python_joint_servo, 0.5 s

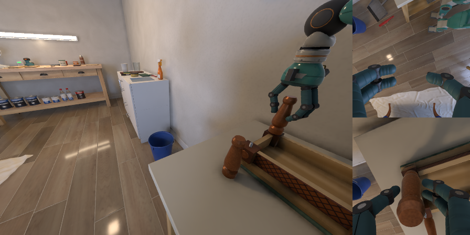R joints 74 62 -65 74 87 -85 -166, 543 -347 904, 0 -1 -100, -97 -24 0, 39, tips 0 -29 145, 12 27 146, -12 28 147. L joints 91 89 -59 118 -69 99 -125, 362 302 1104, 0 0 -100, -100 -4 0, 48, tips 0 33 130, 12 -32 131, -12 -32 130. Torso joints 484. Base. Head 0 28. Camera 199 0 1068, 88 0 -47, 0 -100 0
right.servo_j([1.290, 1.083, -1.138, 1.294, 1.517, -1.482, -2.904])
right.gripper.move(0.039)
right.move_thumb(0.000, -0.029, 0.145)
right.move_index(0.012, 0.027, 0.146)
right.move_middle(-0.012, 0.028, 0.147)
left.servo_j([1.580, 1.561, -1.036, 2.068, -1.206, 1.724, -2.178])
left.gripper.move(0.048)
left.move_thumb(0.000, 0.033, 0.130)
left.move_index(0.012, -0.032, 0.131)
left.move_middle(-0.012, -0.032, 0.130)
torso.move(0.484)
base.move(0.000, 0.000, 0.000)
head.move(0.001, 0.489)

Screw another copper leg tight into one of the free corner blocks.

right.servo_j([1.307, 1.092, -1.171, 1.298, 1.535, -1.466, -2.895])
right.gripper.move(0.031)
right.move_thumb(0.000, -0.025, 0.145)
right.move_index(0.012, 0.023, 0.146)
right.move_middle(-0.012, 0.023, 0.147)
left.servo_j([1.582, 1.562, -1.035, 2.069, -1.205, 1.724, -2.177])
left.move_index(0.012, -0.033, 0.131)
left.move_middle(-0.012, -0.033, 0.131)
